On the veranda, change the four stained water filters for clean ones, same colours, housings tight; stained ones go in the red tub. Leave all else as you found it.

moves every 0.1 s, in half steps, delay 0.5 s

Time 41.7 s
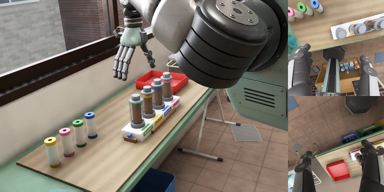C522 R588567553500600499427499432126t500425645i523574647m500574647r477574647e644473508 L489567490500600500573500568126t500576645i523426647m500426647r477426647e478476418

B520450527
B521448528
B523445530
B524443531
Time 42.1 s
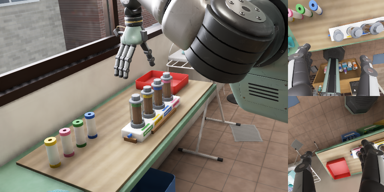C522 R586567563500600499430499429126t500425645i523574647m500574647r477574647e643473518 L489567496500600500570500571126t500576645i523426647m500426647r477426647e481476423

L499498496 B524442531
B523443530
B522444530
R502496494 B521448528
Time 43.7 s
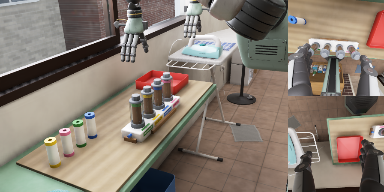C522 R563568633500600499452499412126t500425645i523574647m500574647r477574647e630473607 L488568543500600500548500588126t500576645i523426647m500426647r477426647e500476469

hold
hold
hold
hold
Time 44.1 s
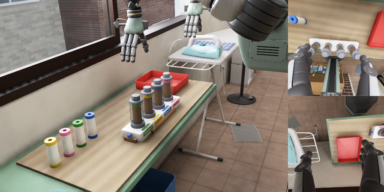C522 R563567632500600499452499412126t500425645i523574647m500574647r477574647e630473607 L488567542500600500548500588126t500576645i523426647m500426647r477426647e500476469

hold
R502498499
R506498500499502502500
R508496500499506502500
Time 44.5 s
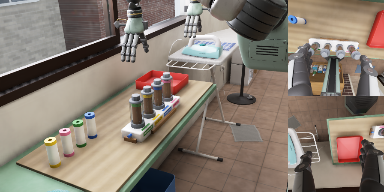C522 R563567633500600499452499412126t500425645i523574647m500574647r477574647e630473607 L488567542500600500548500588126t500576645i523426647m500426647r477426647e500476470

R511494503499508502500
R513494504499508504500e509498498
R517496505499510504500e513498498
R519494506499512504500e517504499
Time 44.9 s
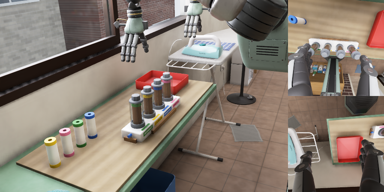C522 R563567633500600499452499413126t500425645i523574647m500574647r477574647e630473607 L488567542500600500548500588126t500576645i523426647m500426647r477426647e500476470

R521496506496514505500e521508500
R522496504496514507500e525508499
R524496505496516507500e527510500
R524498503494518507500e529512500
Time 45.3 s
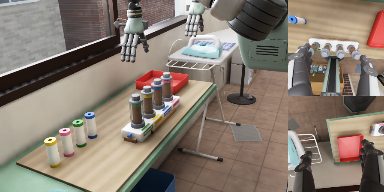C522 R565567634498600498447497416126t500425645i523574647m500574647r477574647e633474607 L488567542500600500548500588126t500576645i523426647m500426647r477426647e500476470

R524502503493518508500e529514500
R523504501493518508500e534518500
R521506498491520510500e534522500
R520508496488522511500e534524500
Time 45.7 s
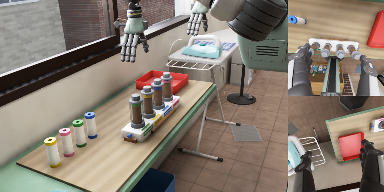C522 R569566636493600496438492422126t500425645i523574647m500574647r477574647e639475607 L488567542500600500548500588126t500576645i523426647m500426647r477426647e500476470

R517510493488520511500e533530502
R512514489486520511500e530534503
R507516485484518510500e528538504
R500518479484518512500e526542504
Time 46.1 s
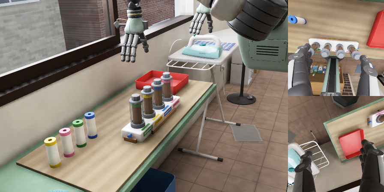C522 R574567637486599492429484432126t500425645i523574647m500574647r477574647e648479606 L488567542500600500548500588126t500576645i523426647m500426647r477426647e500476470

R495520475482518511500
R488520471480516511500
R481522467480514513500e514554508
R474520461480512513500e510558509
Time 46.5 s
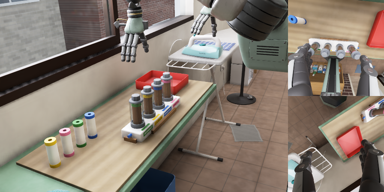C522 R576570635476596485421471446126t500425645i523574647m500574647r477574647e656485606 L488567542500600500548500588126t500576645i523426647m500426647r477426647e500476470

R465518456478510512500e505560512
R458516452478508510500e492560514
R455512449479506508500e487558515
R450510443477504508500e480558517
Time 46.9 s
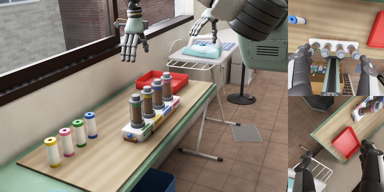C522 R574575630465590475418458461126t500425645i523574647m500574647r477574647e662495607 L488567542500600500548500588126t500576645i523426647m500426647r477426647e500476470

R449506441479502506500e473552515
R449502441482498505500e466546517
R447498438482496503500e461544518
R450494437484494499500e455534518
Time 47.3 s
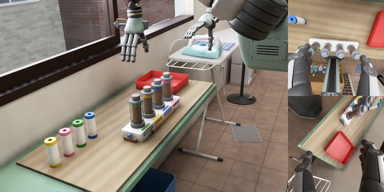C522 R565579621456582464420446475126t500425645i523574647m500574647r477574647e663506609 L488567542500600500548500588126t500576645i523426647m500426647r477426647e500476470

R452492436486492498500e449528518
R451488435490490497500e442522520
R454486436493488496500e438514519
R460482440495488494500e439502517
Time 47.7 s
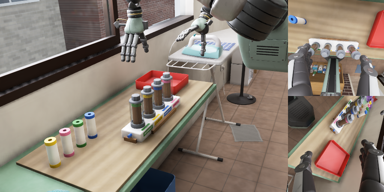C522 R553580608453574452422439484126t500425645i523574647m500574647r477574647e658517612 L488567542500600500548500588126t500576645i523426647m500426647r477426647e500476470

R465482442498488493500e440496513
R468480447500488492500e439486509
R471480450503488490500e437476508
R476480453505488489500e437470508
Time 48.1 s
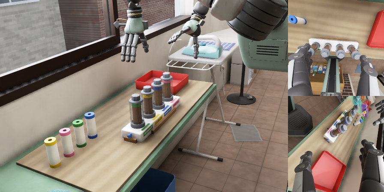C522 R542578595458570442422440484126t500425645i523574647m500574647r477574647e648523615 L488567542500600500548500588126t500576645i523426647m500426647r477426647e500476470

R481480459510490488500e440470505
R483478466512492489500e445462502
R488478471514492489500e448458499
R492478479514494489500e454450494
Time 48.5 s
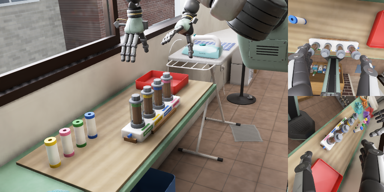C522 R535575583468571438420444477126t500425645i523574647m500574647r477574647e636521618 L488567542500600500548500588126t500576645i523426647m500426647r477426647e500476470

R494478484516496488500e456448493
R497478491518496489500e459444490
R499478496520498489500e462444487
R501478502520500489500e469442485
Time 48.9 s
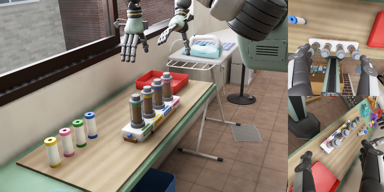C522 R531571576479578442418453468126t500425645i523574647m500574647r477574647e624514619 L488567542500600500548500588126t500576645i523426647m500426647r477426647e500476470

R504478507520502489500e474440482
R505476512521504492500e479444481
R506474514521504492500e481446480
R507474517519506491500e484446476
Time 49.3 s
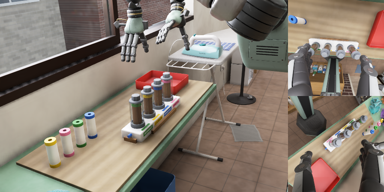C522 R530567574488586451415465460126t500425645i523574647m500574647r477574647e615503618 L488567542500600500548500588126t500576645i523426647m500426647r477426647e500476470

R509474519519506493500e488448476
R509474519520506496500e492452477
R511474520518508495500e492454477
R511476520516508494500e494458477
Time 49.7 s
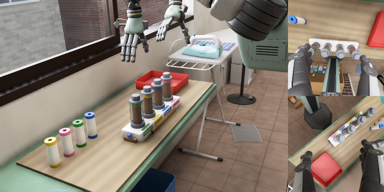C522 R530562577493594466412478457126t500425645i523574647m500574647r477574647e610490614 L488567542500600500548500588126t500576645i523426647m500426647r477426647e500476470

R511476520516508496500e496462478
R511476518516508496500e498466479
R509478517513506498500e497470480
R508480515511506497500e497474482
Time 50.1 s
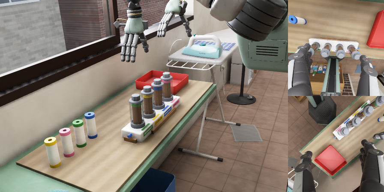C522 R532557583497598480409488459126t500425645i523574647m500574647r477574647e609479610 L488567542500600500548500588126t500576645i523426647m500426647r477426647e500476470

R509480513511506499500e497478482
R509484511509506498500e498480485
R508486507507504498500
R505488504504504499500
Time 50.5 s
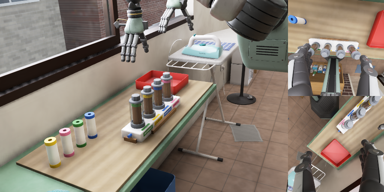C522 R535552588499600491407495464126t500425645i523574647m500574647r477574647e610471605 L488567542500600500548500588126t500576645i523426647m500426647r477426647e500476470

R503492503504502499500
hold
hold
R496506486t500501500i500499500m500499500r500499500 L501504484500506500500t500499500i500501500m500501500r500501500
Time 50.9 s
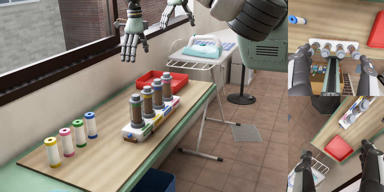C522 R536549592500600498405499468126t500425645i523574647m500574647r477574647e611466602 L488567542500600500548500588126t500576645i523426647m500426647r477426647e500476470

R488516471t500504500i500496500m500496500r500496500 L502512467500516500500t500495500i500505500m500505500r500505500
R475532451t500508500i500492500m500492500r500492500e462502493 L499524441502528501500t500492500i500508500m500508500r500508500
R466544431t500510500i500491500m500491500r500491500 L496536417502540501500t500490500i500510500m500510500r500510500
R458556417t500510500i500490500m500490500r500490500 L494544400500550500500t500490500i500510500m500510500r500510500
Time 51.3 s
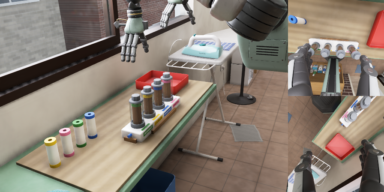C522 R537548593500600500405500469126t500425645i523574647m500574647r477574647e611464601 L488567542500600500548500588126t500576645i523426647m500426647r477426647e500476470

R454562411t500508500i500490500m500490500r500490500 L497548393500554500500t500491500i500510500m500510500r500510500
R455564413t500507499i500489499m500489499r500489499e416520479 L498548395500554500500t500493500i500510500m500510500r500510500
R455564412t500506499i500489499m500489499r500489499e414522472 L500546402500552500500t500494500i500510500m500510500r500510500
R455562412t500506500i500496500m500496500r500496500e412528465 L500540423500542500500t500494500i500504500m500504500r500504500
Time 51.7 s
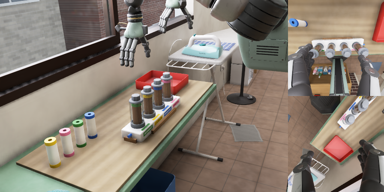C522 R533553586500600500405500469119t500431645i523567647m500567647r477567647e606465600 L488572534500600500561500579119t500569645i523433647m500433647r477433647e497475464

R455562412t500507499i500497500m500497500r500497500e413534462 L501532448500530500500t500493500i500504500m500504500r500504500
R456562416t500501500i500497500m500497500r500497500e416536458 L500520473498516499500t500499500i500502500m500502500r500502500
R460560423t500512501i500489500m500489500r500489500e423538456 Lt500488501i500509500m500509500r500509500
R470552441t500499500i500499500m500499500r500499500e440534463 L502500501500500500500t500500499i500501500m500501500r500501500
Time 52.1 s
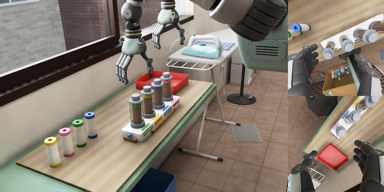C522 R523567567501600500405501469096t500440645i523554647m500554647r477554647e590468597 L487582511500600500587500549096t500560646i523445647m500445647r477445647e490476446

R481540459t500502499e459528475 Lt500498499
R492522479t500500499e480518490 Lt500500499
R502506494499500502500e494508498
R504500501e499502502
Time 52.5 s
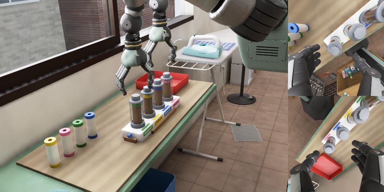C522 R512581549501600500405501469086t500445645i523549646m500549646r477549646e571475588 L487589502500600500595500531087t500555646i523450647m500450647r477450647e488478437

hold
L502500501
hold
hold
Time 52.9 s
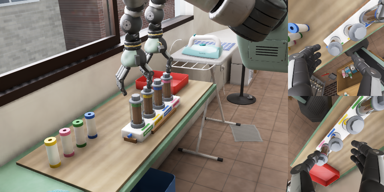C522 R508589541500600500405500469082t500448645i523548646m500548646r477548646e561480582 L487589502500600500595500531082t500551645i523451647m500451647r477451647e488478437

hold
R504498501 L504498501
R503498503
L504498501
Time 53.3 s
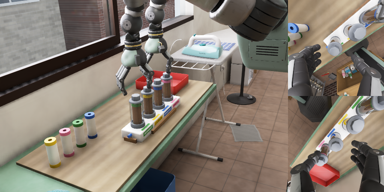C522 R508589541500600500405500469082t500449645i523549646m500549646r477549646e561480582 L487589502500600500595500531082t500551645i523451647m500451647r477451647e488478437

hold
hold
R502498499
R504512499t500505500i500496500m500496500r500496500 L502512499t500495500i500503500m500503500r500503500
R506536500t500509500i500493500m500493500r500493500 L500536500t500492500i500506500m500506500r500506500
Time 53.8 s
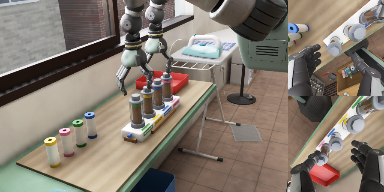C522 R508589542500600500405500469082t500449645i523549646m500549646r477549646e561480582 L487589502500600500595500531082t500551645i523451647m500451647r477451647e488478438

R506552500t500512500i500490500m500490500r500490500 L498550499t500489500i500510500m500510500r500510500
R504554499t500510500i500489500m500489500r500489500 L500552500t500491500i500511500m500511500r500511500e482548511
R502540499t500507500i500488500m500488500r500488500 L502538501t500493500i500512500m500512500r500512500e482546503
R502522499t500508500i500488500m500488500r500488500 L502522499t500494500i500512500m500512500r500512500
R504508499t500509500i500494500m500501500r500494500 L502508499t500492500i500511500m500500499r500511500
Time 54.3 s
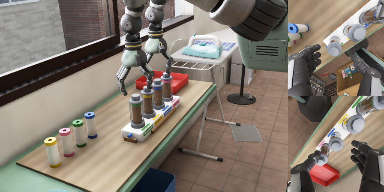C522 R509590542500600500405500469081t500450645i523548646m500548646r477548646e561481582 L487590502500600500595500531081t500550645i523451647m500451647r477451647e488478438

Rt500510500i500495500r500495500 Lt500490500i500505500m500498500r500505500
Rt500501500i500499500m500498500r500499500 L506500500t500497499i500501499m500503499r500501499
Rt500511497i500493498m500487498r500493498 Lt500487497i500506498m500511499r500507498
Rt500524492i500485496m500478496r500486497 Lt500475491i500513496m500519496r500516495
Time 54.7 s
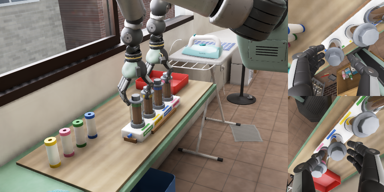C522 R509600542500600500405500469058t500461645i523536646m500536646r477536646e558488583 L486600502500600500595500531059t500540645i523463647m500463647r477463647e484487440

Rt500534486i500480494m500474494r500482495 Lt500467486i500517495m500524495r500521494
Ri500482495 Lr500519495
R504498499500496500500t500535485i500481494m500473493r500483495 L504496499500496500500t500466486i500516496m500526494r500521494
R504500499500488500500 L504496499500488500500
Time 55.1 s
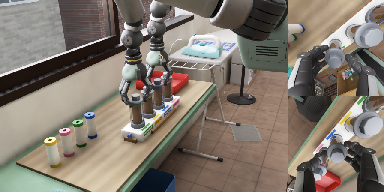C522 R509602542500600500405500469052t500468645i523530647m500538647r477529647e558489583 L486601502500600500595500531052t500533645i523472647m500463647r477470647e484488440

R502500499500476500500e497492491 L504496499501474498500r500522494
R502498499500458500500 L504496501501456498500
R502498499500434500500 L502496501501434498500
R502498501500410500500e495480482 L502496501500410500500
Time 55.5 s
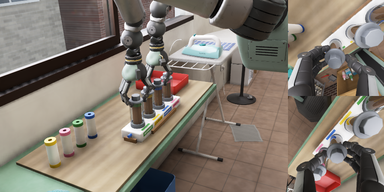C522 R509602542500600500405500469048t500469644i523527646m500535646r477525646e558489583 L486602502500600500595500531048t500531644i523476645m500465646r477473646e484488440

R502498501502396501500e495490488 L502496501502396501500
R502498499502390501500 L504496501502390499500
R502498499500394500500e497504497 L504496501502392499500
R502498499500392500500 L504496501502392501500
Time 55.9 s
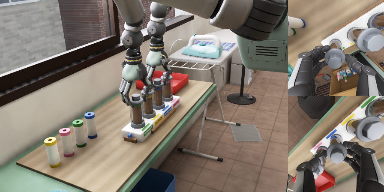C522 R509602542500600500412500453048t500469644i523526646m500535646r477525646e558487582 L486602502500600500588500548048t500531644i523477646m500465646r477473646e484489440

R502498499502392501500e495506496 L503496503502392501500e495518496
R502498499502392501500 L503496503502394499500
R502498499500392500500e496506499 L503496503502392499500
R502498499502392501500 L503496503502392501500
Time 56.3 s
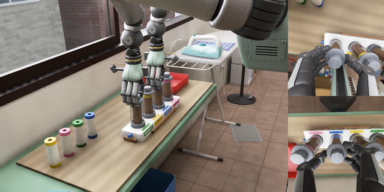C522 R509602542500600500466500406048t500469644i523526646m500535646r477525646e557484580 L486602502500600500534500594048t500531644i523476646m500465646r477473646e482494438

R502498499501390502500e496506499 L505496504502390501500e497516497
R505498497499392502500 L505496504502392501500e501496502
R504498499500392500500e496506499 L505496506501392502500
R504498499502392501500 L505494506501392502500e499504502
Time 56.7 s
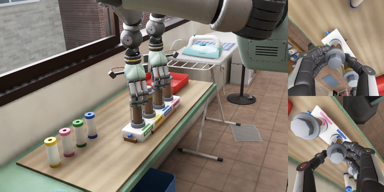C522 R508602542500600500545500411048t500469644i523526646m500535646r477525646e557484579 L485601502500600499455501589048t500531644i523476646m500465646r477473646e481498436

R504498499501392502500e498506499 L503496505501392502500e499496504
R504498499499394502500 L503496505501394502500e501496504
R504498499499392502500e499504502 L503494505499392502500
R504500499499392502500 L503496505501390502500e501496504
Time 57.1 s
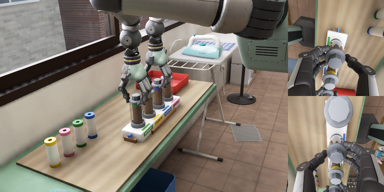C522 R508601541500600500596499471048t500469644i523526646m500535646r477525646e557483579 L485601501501600499404501529048t500531644i523477646m500465646r477473646e480500435

R504498499499392502500e499506504 L501496504501392502500
R504498499499394502500e499508504 L501496504499394502500
R504500499499404502500e500512508 L501496504500402500500e501502504
R504500501499424502500 L501496502499424502500e503486509
